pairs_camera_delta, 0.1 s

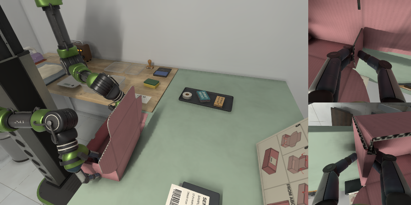R -207 257 608, 45 66 59, 18 -72 67, 9, tips 0 -13 143, 12 14 146, -12 13 145. L -97 109 765, 38 91 17, 41 -33 85, 0, tips 0 2 141, 12 -10 147, -12 -10 146. Base. Camera 588, -4 -80 -59

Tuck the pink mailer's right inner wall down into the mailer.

R: position x=+0 y=+1 z=-1 rotation rx=+0.1 ry=+0.0 rz=+0.1 grip=-9 thumb thumb_x=+0 thumb_y=+21 thumb_z=-10 index index_x=+0 index_y=-21 index_z=-10 middle middle_x=+0 middle_y=-22 middle_z=-11 | L: position x=+0 y=+6 z=+6 rotation rx=+0.7 ry=-0.6 rz=+0.5 thumb thumb_x=+0 thumb_y=-2 thumb_z=-1 index index_x=+0 index_y=+3 index_z=-1 middle middle_x=+0 middle_y=+3 middle_z=-1 | base forward=+0 left=+0 turn_left=+0.0
